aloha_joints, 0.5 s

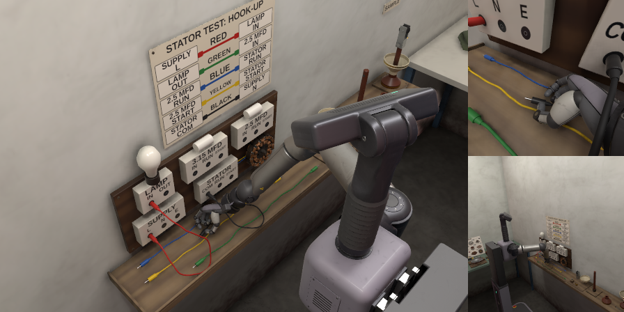R joints 94 28 35 85 101 -9 -118, 537 -25 5, -15 63 -76, 99 9 -12, 8, tips 15 25 90, 15 54 92, 5 36 62, -9 35 58. Torso joints 823. Base. Camera -167 515 1181, 52 -50 -70, -70 -71 -1
[1.640, 0.483, 0.613, 1.481, 1.761, -0.153, -2.066, 0.10, 0.015, 0.025, 0.090, 0.015, 0.054, 0.092, 0.005, 0.036, 0.062, -0.009, 0.035, 0.058, 0.823, 0.000, 0.000, 0.000]

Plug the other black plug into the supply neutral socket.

[1.635, 0.480, 0.611, 1.480, 1.770, -0.148, -2.080, 0.10, 0.015, 0.025, 0.090, 0.014, 0.054, 0.092, 0.005, 0.036, 0.062, -0.009, 0.036, 0.058, 0.823, 0.000, 0.000, 0.000]
